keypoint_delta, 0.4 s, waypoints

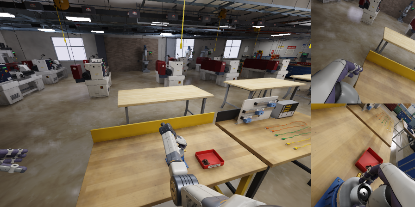R 160 637 649, 0 100 0, 95 0 32, 47, tips 15 16 125, 24 77 126, 5 77 125, -10 42 57, -22 41 52. L -440 330 285, 61 58 53, 72 -14 -68, 96, tips 15 12 123, 21 -106 124, 4 -106 125, -13 -107 122, -28 -104 102. Base. Camera 1643, 0 40 92, 100 0 0

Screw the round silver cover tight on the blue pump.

R500500500538500464462500536t500501500i500500500m501500500r500499506l500499505 L500499499501500501501500500 B500500500
